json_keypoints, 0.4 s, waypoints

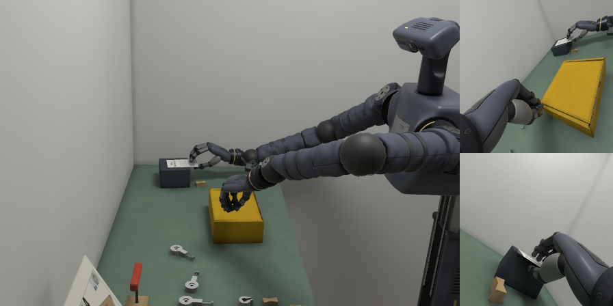R 723 -413 928, 86 14 -50, 49 8 87, 18, tips 15 31 124, 21 64 125, 4 62 126, -13 63 121, -28 65 109. L 583 67 989, 9 -23 -97, -80 56 -21, 0, tips 15 -42 124, 21 -51 126, 4 -50 125, -12 -51 122, -27 -53 109. Base. Camera 647 1471 1678, -3 -94 -35, -100 1 4
{"right": {"points": [620.4, -429.7, 988.2, 713.8, -414.8, 912.0, 732.3, -411.8, 944.5], "thumb": [14.9, 30.6, 124.4], "index": [21.1, 64.3, 125.2], "middle": [4.0, 62.0, 125.6], "ring": [-12.6, 63.0, 121.4], "little": [-27.9, 64.7, 109.0]}, "left": {"points": [572.2, 94.1, 1105.7, 575.2, 72.2, 987.3, 591.2, 61.1, 991.5], "thumb": [14.5, -41.7, 124.0], "index": [21.4, -51.3, 125.9], "middle": [4.4, -49.7, 125.0], "ring": [-12.2, -51.2, 122.0], "little": [-27.5, -52.6, 109.2]}, "base": [0.0, 0.0, 0.000]}

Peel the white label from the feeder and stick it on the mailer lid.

{"right": {"points": [620.6, -429.5, 988.2, 717.3, -414.0, 917.7, 729.2, -412.1, 938.7], "thumb": [15.0, 37.4, 124.4], "index": [21.1, 57.9, 125.2], "middle": [4.0, 52.2, 125.7], "ring": [-12.6, 55.1, 121.5], "little": [-27.5, 56.6, 109.0]}, "left": {"points": [572.3, 94.2, 1105.6, 575.2, 72.2, 987.2, 591.3, 61.1, 991.4], "thumb": [14.7, -44.0, 123.2], "index": [20.6, -48.5, 125.0], "middle": [3.9, -48.7, 124.6], "ring": [-12.2, -51.8, 122.0], "little": [-27.4, -53.4, 109.2]}}
